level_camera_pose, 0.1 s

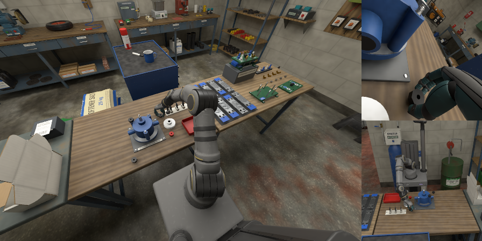R -145 640 568, 0 100 0, -95 0 32, 26, tips 12 18 104, 21 57 105, 5 57 105. Base. Camera 660, 0 78 63, 100 0 0
R464660392500600500405500532026t500500500i500500500m500500500 B500500500

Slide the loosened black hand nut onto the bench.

R464660392500600500405500532032t500496500i500505500m500505500
